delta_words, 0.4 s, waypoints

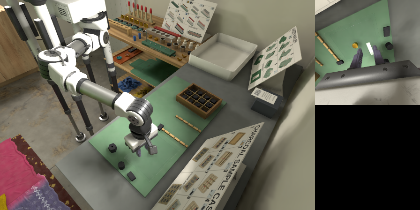R -45 625 354, 0 100 1, -75 1 -67, 31. Base. Camera 1526, 1 72 69, 100 -2 0

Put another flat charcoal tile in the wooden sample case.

R left 43 down 22 near 60 cw 1 B500500500
